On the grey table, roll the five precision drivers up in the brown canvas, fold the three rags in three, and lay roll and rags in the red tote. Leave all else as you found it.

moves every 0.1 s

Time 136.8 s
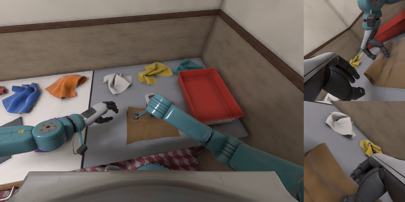C558 R501635322500600499483500599035t515511624i521561626m504560626e568605264 L459620306528591532449542425022t515472625i521435625m504435626e372556247 E500557

R500499502495500499500
R499500503492500498500
R499500503491500498500
R499499504490500498500
R500499504489500498500
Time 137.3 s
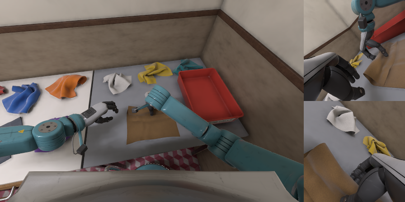C558 R501635323503599486484515598035t515511624i521561626m504560626e564603269 L459620306528591532449542425022t515472625i521435625m504435626e372556248 E500557

R499499505488500498500
R499500504487500498500
R499499504488500498500e492487517
R499499503488500498500e496484520
R499500504488500498500e497483521
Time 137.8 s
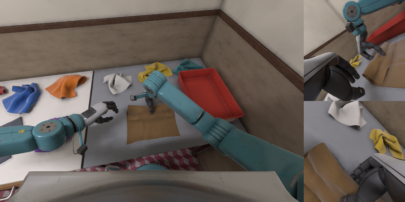C558 R500635324506593464485537592035t515511624i521561626m504560626e559597277 L459620306528591532449542425022t515472625i521435625m504435626e372556248 E500557

R499500504488500498500e496483520
R500500505488500498500e495482519
R500500504488500498500e494481517
R499500504488500498500e492481516
R499500503488500498500e491481515
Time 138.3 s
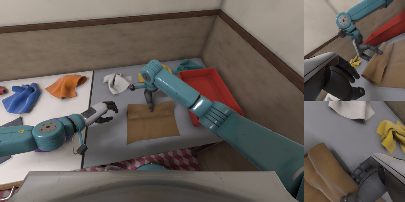C558 R500634325510582444487557581035t515511624i521561626m504560626e556587287 L459620306528591532449542425022t515472625i521435625m504435626e372556248 E500557

R500501504488500499500e490480514
R500501503488500499500e487479513
R500500503489500498500
R499500502490500498500e485481510
R499500502492501499500
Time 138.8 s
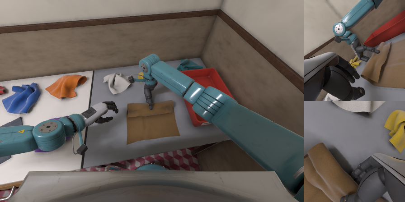C558 R500634326513568428489573567035t515511624i521561626m504560626e548576293 L459620306528591532449542425022t515472625i521435625m504435626e372556248 E500557

R500500502495501499500
R500501501497500500500
hold
hold
hold
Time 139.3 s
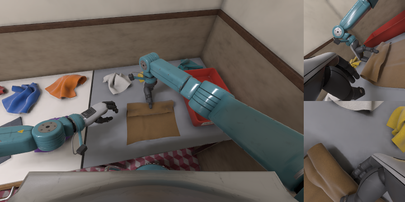C558 R500634326512564424489577563035t515510624i521561626m504560626e545573294 L459620306528591532449542425022t515472625i521435625m504435626e372556248 E500557

hold
L504500499500501501500i500499500m500499500
L508500499500503503500t500506500i500493500m500494500
L511500499500504505500t500512500i500487500m500488500
L514500498500505506500t500517500i500483500m500484500
L517500498501506507500t500518500i500482500m500483500
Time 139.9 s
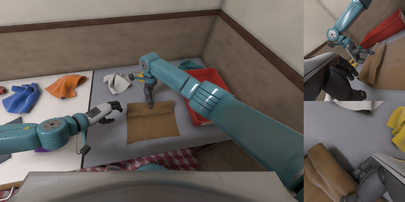C558 R500634326512564424489577563035t515510624i521561626m504560626e545573294 L463620305525592531443539428038t515479625i521426626m504426626e373557252 E500557

L518500498501507507500t500519500i500482500m500482500
L518501498501507508500t500519499i500484500m500482499
L518501498501507508500t501518498i500486499m500481499
L518501499502507507500t501513498i500491499
L518501499502507507500i500493499
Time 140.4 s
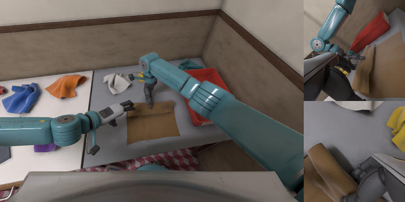C558 R500634326512564424489577563035t515510624i521561626m504560626e545573294 L473621304515594531429532438096t515509624i521399625m504396625e379561263 E500557

L517501499502507507500i500495499e515500524
L517502499501507507500m500499500e516500524
L517502500502507507500
L517502500502507507500
L516502501502507507500
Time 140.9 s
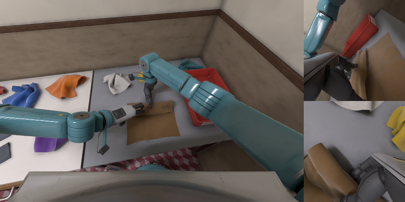C558 R500634327513564424489577563035t515510624i521561626m504560626e545573294 L482622304507594533417523449096t516512623i521396625m504394625e387562275 E500557

L516502502502507506500
L516502502502507506500
L516502502503507506500
L517503502503508507500
L517503503504509507500e522495519
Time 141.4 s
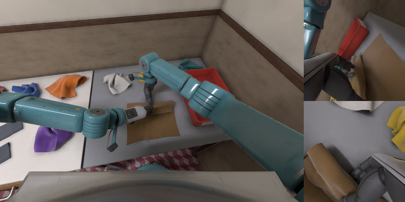C558 R500634327513564424489577563035t515510624i521561626m504560626e545573294 L490623305500593537409515461096t516512623i521396625m504394625e397562284 E500557

L518504503504510507500
L518504503505510507500
L518505503505510507500
L517505503505509506500
L515506502504508505500
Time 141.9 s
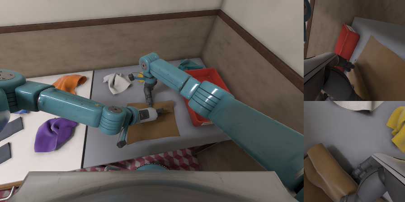C558 R500634327513564425489577563035t515510624i521561626m504560626e545573294 L499625307495589545402505479096t516512623i521396625m504394625e409560293 E500557

L512507502504507505500
L509508503503506504500
L507509502502504503500
L503512502501502501500
L500515502e503506499
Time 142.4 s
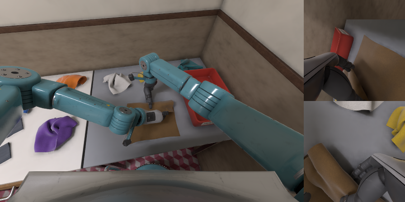C558 R500634327512564425489577563035t515510624i521561626m504560626e545573294 L503630308494587550401500488096t516512623i521396625m504394625e415562295 E500557

L499515503
L500513502
L500508500
hold
L500501501
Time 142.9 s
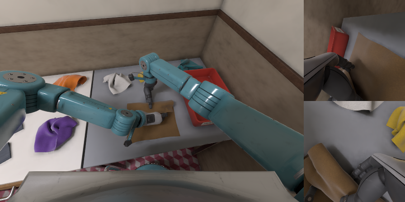C558 R500634327512564425489577564035t515510624i521561626m504560626e545573294 L503635309494587550401500488096t516512623i521396625m504394625e416564295 E500557

hold
L500500500
hold
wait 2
L500499500
hold
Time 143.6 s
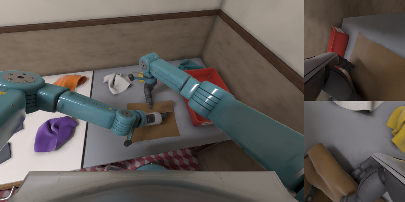C558 R500634327512564425489577563035t515510624i521561626m504560626e545573294 L503635309494587550401500488096t516512623i521396625m504394625e416564295 E500557

hold
hold
R500500500 L501499499498500500500
Re503497503 L501497497497500500500
R500499500 L501494497496500500500
R501499500 L500492497496500499500
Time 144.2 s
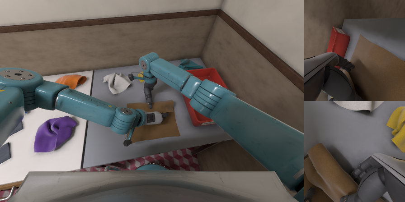C558 R500634326513564424489577563035t515511624i521561626m504560626e545572295 L504633308494589546401500488096t516512623i521396625m504394625e416563295 E500557

Re502496502 L500491498497500499500
R500498500 L500491500498500500500
L500490503
R500498500e502497502 L499490504
Re503496503 L499492506
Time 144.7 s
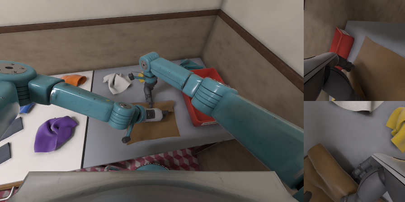C558 R500633326512564424489577563035t515511624i521561626m504560626e546571296 L503629308495590544401500488096t516512623i521396625m504394625e415558296 E500557

R500498500 L499495507
L498500508
R500498500e501496502 L498504508
Re502494503 L499507506
L500509504
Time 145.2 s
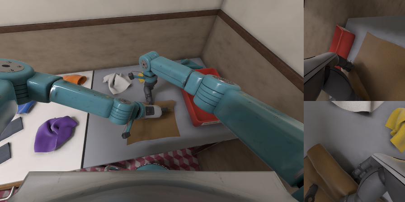C558 R500632326513564424489577563035t515511624i521561626m504560626e547569297 L503630312495590544401500488096t516512623i521396625m504394625e415557297 E500557

L499510504
L499510504
L499509505
L499508505
L499506507
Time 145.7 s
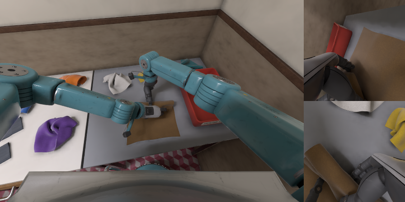C558 R500632327512564424489577563035t515511624i521561626m504560626e547569297 L502634315495590544401500488096t516512623i521396625m504394625e415560296 E500557

L499504507
L499502506
L499500505
L499500503
hold
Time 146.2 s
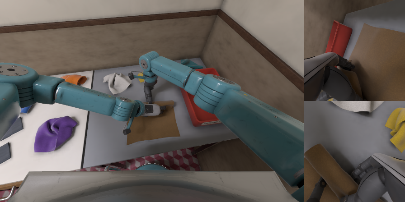C558 R500632327512564424489577563035t515511624i521561626m504560626e547569297 L502635317495590544401500488096t516512623i521396625m504394625e415559296 E500557

hold
hold
R500500499502500500500
R501501497504500500500e514501502
R501502496505500501500e516501503
R501502497505500501500e515501502
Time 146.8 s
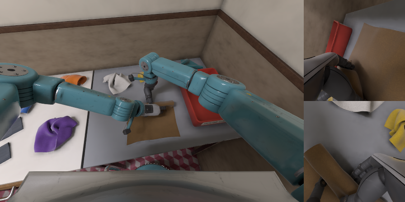C558 R500633326513567427489574566035t515511624i521561626m504560626e552569298 L502635317495590544401500488096t516512623i521396625m504394625e415559296 E500557

R501503496504500501500
R501502497504500501500
R500501498
R500500499
hold
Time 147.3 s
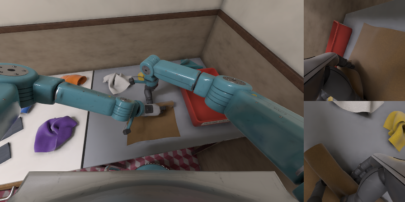C558 R500634325512572431488570571035t515511624i521561626m504560626e556570298 L502635317495590544401500488096t516512623i521396625m504394625e415559296 E500557

hold
L501499494t499500500
L503498487
L504495481e501502500
L503492478500500499500t500497501i500502501m500503500e500501500
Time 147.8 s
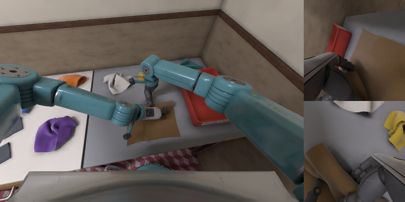C558 R500634325512572431488570571035t515511624i521561626m504560626e556570298 L503634311495590544401500488096t515512623i521396625m504394625e415560296 E500557

R500500500 L497486477498498497500t500495501i500504500m500506500
L490480477496496493500t500493501i500504500m500508500
L483478480495494490500t500493501i500505500
L478481485494493489500t500494500i500505500m500506500
R500500499502500500500 L476487491494494490500t500495500i500506500m500505500
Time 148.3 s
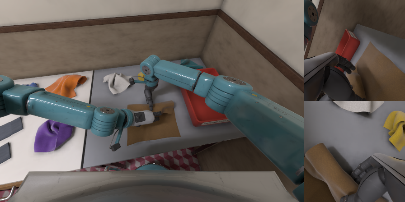C558 R500634324511572432488569571035t515511624i521561626m504560626e557570298 L496624301505593536403514479084t515502625i521404625m504403625e402560289 E500557

R500500498505500501500 L476493494495495491500t500496500i500505500m500505500
R501499496507500501500 L474496496496495491500t500495500i500505500m500505500
R501499496509500501500 L473497497496495491500t500495500i500505500m500505500
R501499495510500502500 L471498497496495491500t500495500i500505500m500505500
R501500495511500502500 L469499498496496492500t500494500i500505500m500505500
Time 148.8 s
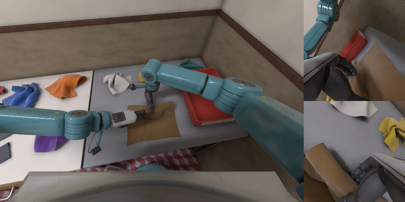C558 R501634323509582444486557581035t515511624i521561626m504560626e564572297 L482622299518594530409527469069t515496624i521412625m504411625e384559272 E500557

R501500495511500502500 L467499500496496492500i500505500m500505500
R501499495512500502500e515500498 L466499501496496492500t500494500i500505500m500505500
R501499495512500502500e515500498 L464499502497496492500i500505500m500505500
R501499495512500502500e513501498 L463499504497496492500t500494500i500505500m500505500
R500500495511500502500 L463501505497496493500i500505500m500505500
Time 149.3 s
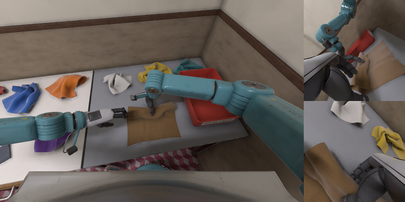C558 R501634321506593464485537592035t515511624i521561626m504560626e572573296 L463621300530592526417538460054t515488624i521420625m504418625e372553252 E500557

R500500496511500502500 L466500506498497494500t500496500i500505500m500505500
R501501496512500502500 L472500505498498496500t500496500i500505500m500505500
R501501496512500502500 L479500505498499497500t500496500m500505500
R501501496512500502500 L489500504499499498500t500496500
R501501496511500501500 Lt500499500m500501500
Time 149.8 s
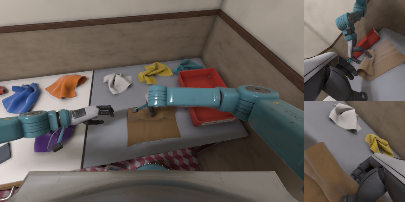C558 R501635320502599485484515597035t515511624i521561626m504560626e577576294 L452621302535591525420542457042t515482624i521425625m504425625e369549243 E500557

R501501496511500501500 Lt500495500i500505500m500501500
R500501497510500502500 L500500500t500499500i500501500
R500501497508500502500 Lt500494499i500504500m500502500
R500501498505500501500 Lt500501500i501498500m500500501
R500500499503500500500 Lt500501500m500499500
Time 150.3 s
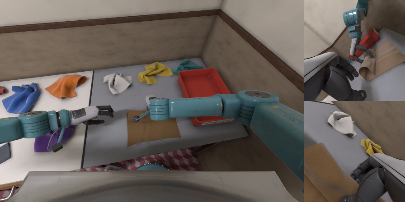C558 R501635319500600499484501599035t515511624i521561626m504560626e579579292 L452621302535591525420542457037t515479624i521428625m504426626e369549243 E500557

Lm500499500
R500500500 Li500499500
hold
hold
R500500501498500500500
R499499503495500499500
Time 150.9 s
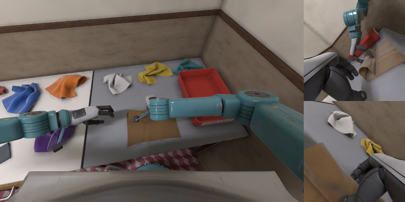C558 R501635319500600499484501599035t515511624i521561626m504560626e579579292 L452621302535591525420542457040t515481624i521426625m504426625e369549243 E500557

R499499504493500499500
R499499505491500499500e496492506
R499499506489500498500
R499499507488500498500
R498499506488500498500
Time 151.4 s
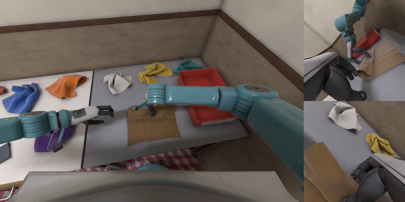C558 R501635321504598479484521596035t515511624i521561626m504560626e576575294 L452621302535591525420542457040t515481624i521426625m504426625e369549243 E500557

R499499506488500498500
R499499506488500498500
R499499505488500498500
R499499505488500498500
R499500505488500498500
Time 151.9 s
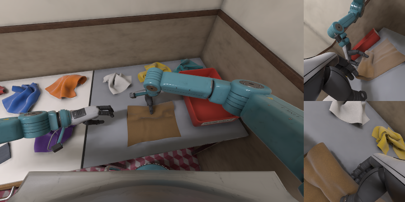C558 R500635323507591460485541590035t515511624i521560626m504560626e570573297 L452621302534591525420542457040t515481624i521426625m504426625e369549243 E500557

R499500506488500498500
R499500505488500498500
R499500505488500498500
R500501504488500498500
R500501504489500498500
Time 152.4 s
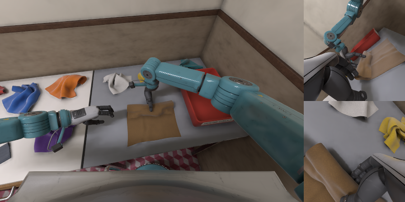C558 R500634325510579440487561578035t515511624i521560626m504560626e561571298 L452621302534591525420542457040t515481624i521426625m504426625e369549243 E500557

R499500504489500498500
R499500503489500499500
R499500503490500499500e477490501
R500501503492500498500
R500501502495500499500
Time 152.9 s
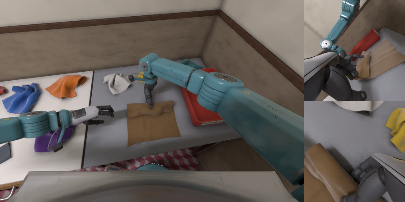C558 R500634327513566426489575565035t515511624i521560626m504560626e549568298 L452621302535591525420542457040t515481624i521426625m504426625e370549243 E500557

R500501501497500499500
hold
hold
hold
R501499501506500501500t501520498i500490497m500495498e518499505
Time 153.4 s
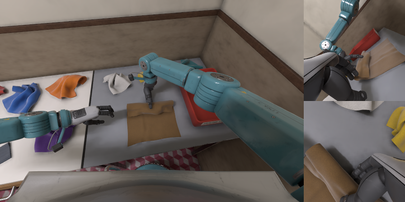C558 R500634327513565425490576564035t515511624i521560626m504560626e547567298 L452621302535591525420542457040t515481624i521426625m504426625e370549243 E500557

R501497501511500502500t501518498i500498498m500501498
R501495502513500503500t500509499i500511499m500509499
R499494503514500503500t500512500i500509499m500509499
R499494502513500502500t500505500i500512499m500511499
R499495502511500502500t500496500i500515499m500514499
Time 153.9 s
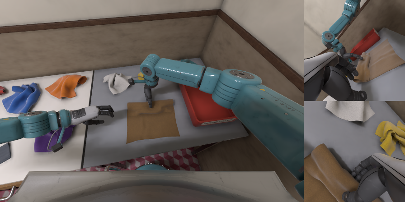C558 R500632328510580442487559579036t515520624i521572625m504571625e560566300 L452621302535591525420542457040t515481624i521426625m504426625e369549243 E500557

R500498503t500490500i500513500m500514500
R500500502502501501500i500507500m500508500
R500500501
R500500500500500500500
hold
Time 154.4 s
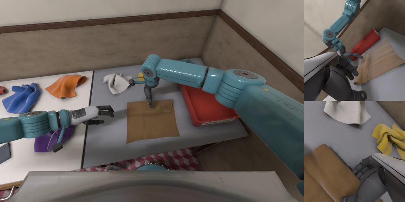C558 R500632329509584446486554583058t515510624i521584625m504584625e563566300 L452621302535591525420542457040t515481624i521426625m504426625e369549243 E500557

hold
R500500499502500500500t500498500i500501500m500502500
R500499498505501501500i500502500
R500499497507502501500t500495500i500504500m500505500
R501500497508502501500t500498500i500502500m500502500
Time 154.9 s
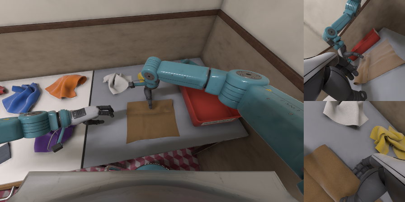C558 R500632329507588453487548587064t515507624i521587625m504587625e565567300 L452621302535591525420542457040t515481624i521426625m504426625e369549243 E500557

R501500496510502501500t500493500i500506500m500506500
R501500495511501502500t500498500i500502500m500502500
R501500495512501502500t500494500i500506500m500506500
R501502495512502501500t500498500i500502500m500502500
R501503495512501501500t500495500i500504500m500504500
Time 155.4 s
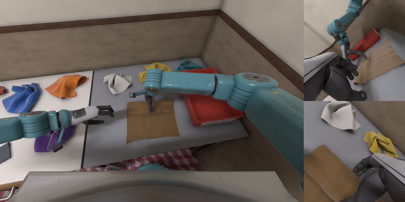C558 R500633327503596472489528595075t515502624i521592625m504592625e572568299 L452621302535591525420542457040t515481624i521426625m504426625e369549243 E500557

R501504496511501501500t500498500e507502498
R500504496511500501500t500497500i500503500m500503500
R500504497512500501500
R501505497511500501500
R501505497510500501500
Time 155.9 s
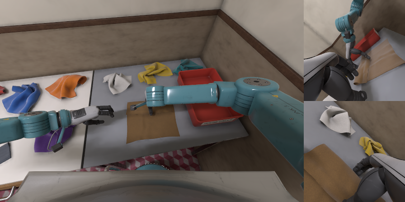C558 R500635326501600493489507599082t515498624i521595625m504595625e575571297 L452621302535591525420542457040t515481624i521426625m504426625e369549243 E500557

R500505498508500501500
R499503499506500501500
hold
R500501499
hold
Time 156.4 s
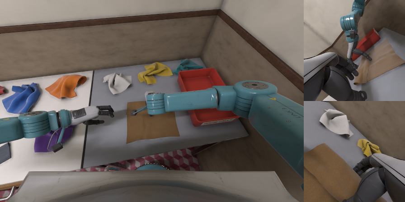C558 R500636326500600500489500599082t515498624i521595625m504595625e575573296 L452621302535591525420542457040t515481624i521426625m504426625e369549243 E500557

hold
Rt500503500i500496500m500497500
Rt500505500i500494500m500495500
Rm500495500
Rt500504500i500494500m500495500
Rt500504500i500494500m500495500
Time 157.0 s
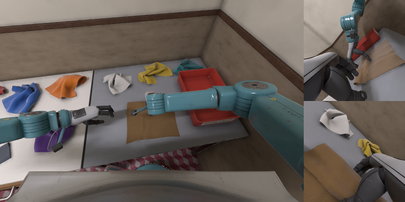C558 R500636326500600500489500599070t515504624i521588625m504589625e575573296 L452621302535591525420542457040t515481624i521426625m504426625e369549243 E500557

Rt500504500i500494500m500495500
Rt500504500i500494500m500495500
Rt500505500i500494500m500495500
Ri500495500m500495500
Rt500505500i500495500m500495500
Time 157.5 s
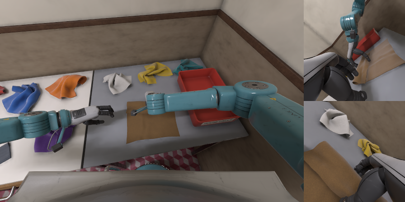C558 R500636326500600500489500599059t515508624i521581625m504582625e575573296 L452621302535591525420542457040t515481624i521426625m504426625e369549243 E500557

Rt500505500i500495500m500495500
Ri500495500m500495500
Rt500505500i500495500m500495500
Rt500505500i500495500m500495500
Rt500505500i500495500m500495500
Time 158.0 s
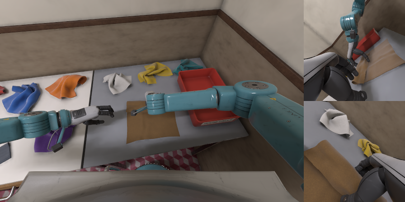C558 R500636326500600500489500599047t515513624i521574625m504575625e575573296 L452621302535591525420542457040t515481624i521426625m504426625e369549243 E500557

Rt500505500i500495500m500495500
Rt500505500i500495500m500495500
R500500500t500505500i500495500m500495500
Rt500506500i500494500m500494500
Rt500501500i500493500m500494500
